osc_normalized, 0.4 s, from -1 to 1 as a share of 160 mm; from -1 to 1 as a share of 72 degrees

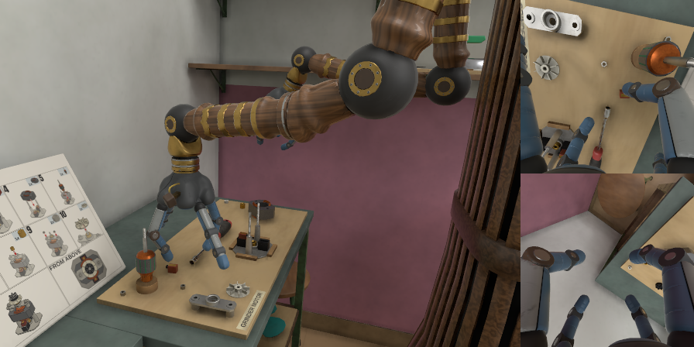R 524 -426 246, 39 -16 -91, 24 97 -7, 104, tips 0 -62 179, 62 0 179, 0 62 179, -62 0 179. L 560 121 71, -5 6 -100, 56 83 2, 76, tips 0 48 179, 146 0 157, 0 -48 179, -146 0 157. Base. Camera 199 815 471, 26 -93 -27, -96 -29 4

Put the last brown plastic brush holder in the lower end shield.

[0.000, 0.000, 0.000, 0.000, 0.000, 0.000, -0.06, 0.000, 0.000, 0.000, 0.000, 0.000, 0.000, 0.000, 0.000, 0.000, 0.000, 0.000, 0.000, 0.051, 0.025, 0.019, -0.001, -0.026, 0.207, 0.63, 0.000, -0.108, 0.000, 0.000, 0.000, 0.000, 0.000, 0.107, -0.005, 0.000, 0.000, 0.000, 0.000, 0.000, 0.000]
